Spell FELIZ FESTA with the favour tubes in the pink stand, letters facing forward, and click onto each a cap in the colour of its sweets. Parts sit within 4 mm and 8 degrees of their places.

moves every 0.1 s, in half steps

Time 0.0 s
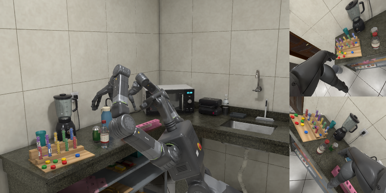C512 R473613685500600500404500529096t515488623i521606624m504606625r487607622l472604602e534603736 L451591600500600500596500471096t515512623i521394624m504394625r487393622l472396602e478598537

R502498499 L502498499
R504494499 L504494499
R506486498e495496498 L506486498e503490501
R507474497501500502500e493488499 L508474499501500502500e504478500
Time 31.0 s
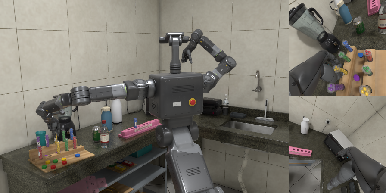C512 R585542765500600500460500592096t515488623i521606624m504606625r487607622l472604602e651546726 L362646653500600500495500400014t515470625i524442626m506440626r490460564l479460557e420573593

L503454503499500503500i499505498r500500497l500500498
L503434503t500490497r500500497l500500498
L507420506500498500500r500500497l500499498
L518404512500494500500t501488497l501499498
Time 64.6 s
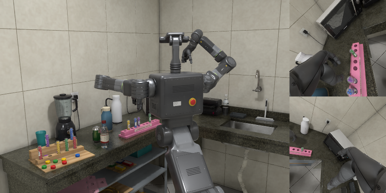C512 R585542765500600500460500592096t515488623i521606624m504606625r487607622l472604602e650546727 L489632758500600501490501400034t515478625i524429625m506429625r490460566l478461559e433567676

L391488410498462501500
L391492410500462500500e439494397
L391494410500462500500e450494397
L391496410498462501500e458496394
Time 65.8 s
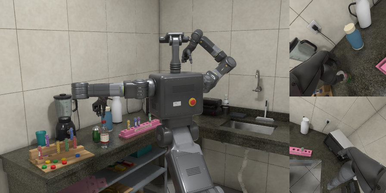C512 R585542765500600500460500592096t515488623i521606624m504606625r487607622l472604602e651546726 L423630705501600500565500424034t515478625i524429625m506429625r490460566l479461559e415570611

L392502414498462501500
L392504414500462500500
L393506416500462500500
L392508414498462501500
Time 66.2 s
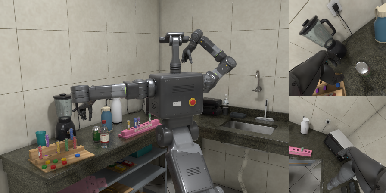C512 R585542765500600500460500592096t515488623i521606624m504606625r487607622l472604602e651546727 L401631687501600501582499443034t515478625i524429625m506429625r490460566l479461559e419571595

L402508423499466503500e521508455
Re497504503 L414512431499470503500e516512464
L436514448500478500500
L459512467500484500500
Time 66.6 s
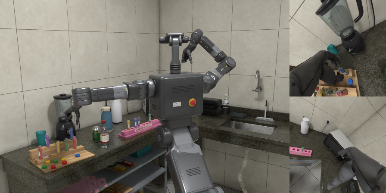C512 R585542765500600500460500592096t515488623i521606624m504606625r487607622l472604602e650547727 L384633673501600501592500462034t515478625i524429625m506429625r490460566l479461559e422572587

L481512484
hold
hold
hold
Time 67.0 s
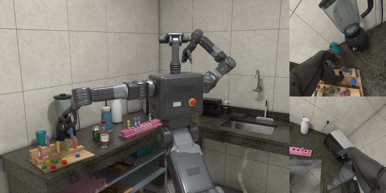C512 R585542765500600500460500592096t515488623i521606624m504606625r487607622l472604602e650547727 L381635671501600500594499465034t515478625i524429625m506429625r490460566l479461559e423572586

L501498502
hold
L501498504
L504498505
hold
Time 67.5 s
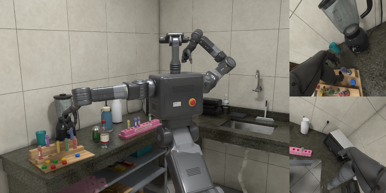C512 R585542765500600500460500592096t515488623i521606624m504606625r487607622l472604602e650547727 L382635672501600500594500465034t515478625i524429625m506429625r490460566l479461559e423572587

hold
hold
L499512503
L498526505501500502500
L498538505
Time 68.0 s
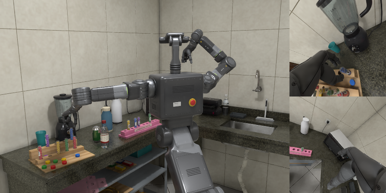C512 R585542765500600500460500592096t515488623i521606624m504606625r487607622l472604602e650547727 L381638672500600500594500465034t515478625i524429625m506429625r490460566l479461559e422572588

L499542503
L500540500
L500532500
L500518500
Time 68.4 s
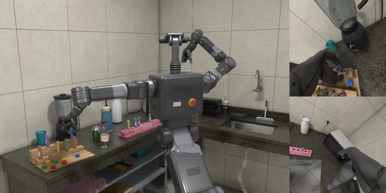C512 R585542765500600500460500592096t515488623i521606624m504606625r487607622l472604602e650547727 L381646672500600500594500465034t515478625i524429625m506429625r490460566l479461559e421572590

hold
hold
hold
Lt500494500i500505500m500504500
hold
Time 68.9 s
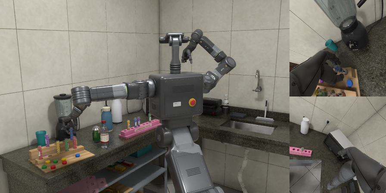C512 R585542765500600500460500592096t515488623i521606624m504606625r487607622l472604602e650547727 L381647672500600500594500465029t515475625i524431626m506431625r490460566l479461559e421572590

Lt500494500i500505500m500504500
Lt500495500i500506500m500504500
Lt500495500i500505500m500504500
Lt500495500i500506500m500504501
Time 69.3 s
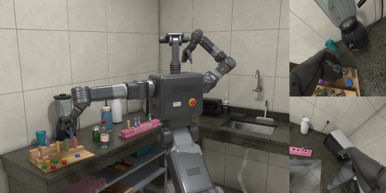C512 R585542765500600500460500592096t515488623i521606624m504606625r487607622l472604602e650547727 L381647672500600500594500465017t515469625i524438626m506436625r490460566l479461559e421572590

Lt500495500i500506500m500504501
Lt500500499i500501500m500505500
Lt500497499i500502499m500502499
Lt500491497i499505498m500502498r500500499
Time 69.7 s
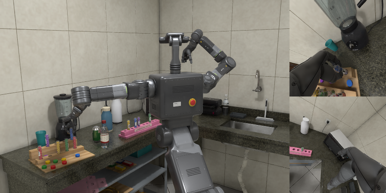C512 R585542765500600500460500592096t515488623i521606624m504606625r487607622l472604602e650547727 L381647672500600500594500465015t515470625i524439626m506439626r490460566l479461559e421572590

Lt501486497i499507498m500503498r500500497l500500497
Lm500504498
L501490502t502489497m500505498r500500497l501500497
L501474502497500499500r500500497l501499498
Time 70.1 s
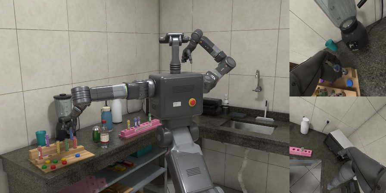C512 R585542765500600500460500592096t515488623i521606624m504606625r487607622l472604602e650547727 L381646672500600500594500465013t515467625i524440626m506438625r490460563l479461556e421572590

L501454502l501499498
L503438503r500500497l500500498
L510420509500502500500l500500498
L525404520500506500500r500499497l500500498
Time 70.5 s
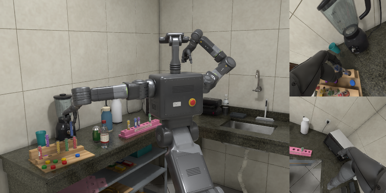C512 R585542765500600500460500592096t515488623i521606624m504606625r487607622l472604602e650547727 L382632673500600500593500464013t515467625i524440626m506438625r490460560l479460554e422572588

L545398536500512500500
L565404554500516500500t502489497r500499498l500499498
L581418567500518500500t502487497i498508498m500506498r500499498
L590432574500520500500t502486496m500507498
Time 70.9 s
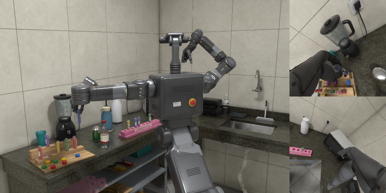C512 R585542765500600500460500592096t515488623i521606624m504606625r487607622l472604602e650547727 L396614684500600500589500454013t515467625i524440626m507438625r490459557l478459551e420571592

L594444579500524500500i498509497r499499499l500499499
Re500500500 L599456581499524498500m499507497r499499499e477474576
L600464583499524498500t502485495r500498499e480468584
L600466583500524500500e484466588
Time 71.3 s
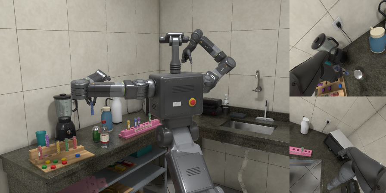C512 R585542765500600500460500592096t515488623i521606624m504606625r487607622l472604602e650547727 L415606700500600500580500440013t515468625i524440626m506439625r490457556l478458551e416566606

L604474583500524500500e489466595
L604476583500524500500e495466599
Re503496497 L602480582500524500500e503470604
L603482584500526500500e509474608
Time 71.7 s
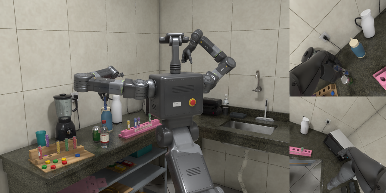C512 R585542765500600500460500592096t515488623i521606624m504606625r487607622l472604602e650547727 L436601717499600499569500427013t515467625i524440626m506439625r490457556l478458551e414560627

L604486583501526497500e518474609
L604490583501526497500
L604488583502524499500
L604490583500524500500
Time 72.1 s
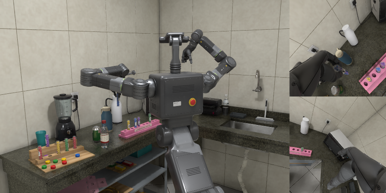C512 R585542765500600500460500592096t515488623i521606624m504606625r487607622l472604602e651546727 L457599734500600499555500417013t515467625i524440626m506439625r490457556l478458551e419555649

L604492583500524500500e549484605
L604496581502524499500e554484597
L603496579502526499500e561490594
L603496579502526499500e566496590
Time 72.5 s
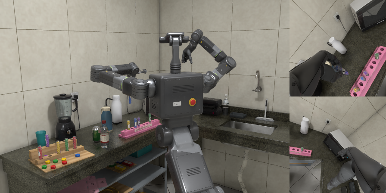C512 R585542765500600500460500592096t515488623i521606624m504606625r487607622l472604602e651546727 L478599751500600499540499408013t515467625i524440626m506439625r490457556l478458551e430552670

L601500580502524499500e571502586
L602506582502524499500e575504580
L599518579502524499500
L597532575502524499500
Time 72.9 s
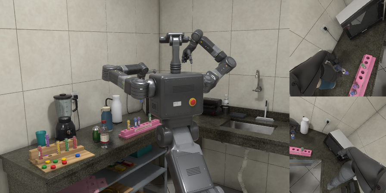C512 R585542766500600500460500592096t515488623i521606624m504606625r487607622l472604602e650546727 L499602768500600499523499403013t515467625i524440626m506439625r490457556l478458551e446553686

L591550571502522499500
L582570564502520499500
L567590553502516499500e566550540
L551608540502514499500
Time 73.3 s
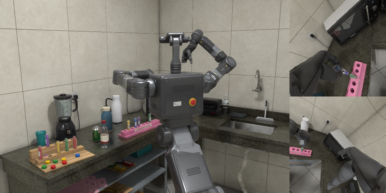C512 R585542766500600500460500592096t515488623i521606624m504606625r487607622l472604602e650546727 L515617780500600499510499401013t515467625i524440626m506439625r490457556l478458551e461562698

L533614528502510499500
L519612516502506499500
L509592507
L503568501e514536503
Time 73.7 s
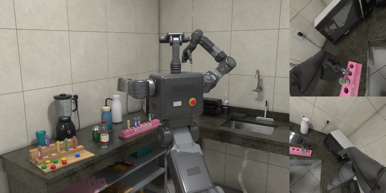C512 R585542766500600500460500592096t515488623i521606624m504606625r487607622l472604602e650546727 L520638784500600499506499400013t515467625i524440626m506439625r490457556l478458551e468575701

L499538498
L497516497
hold
hold
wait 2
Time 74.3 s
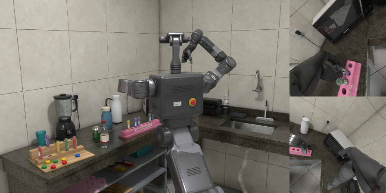C512 R585542765500600500460500592096t515488623i521606624m504606625r487607622l472604602e650546727 L520641784500600499507499400013t515467625i524440626m506439625r490457556l478458551e469577701

L498498494
L497498493t503485496m500505498
hold
hold
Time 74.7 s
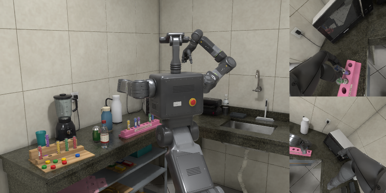C512 R585542765500600500460500592096t515488623i521606624m504606625r487607622l472604602e650546727 L519642784500600499507499400013t515468625i524440626m506439625r490457556l478458551e468577701

hold
L499500498502496499500
L499504498503492501500
L499512496503490501500
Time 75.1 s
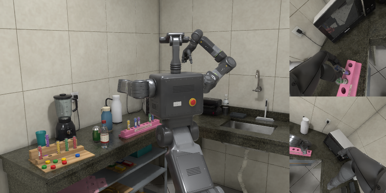C512 R585542765500600500460500592096t515488623i521606624m504606625r487607622l472604602e650546727 L519642784500600500510500401013t515467625i524440626m506439625r490457556l478458551e469578701

L497518497500492500500
L497526497500494500500
L499530498e510538498
L501532497e509544496
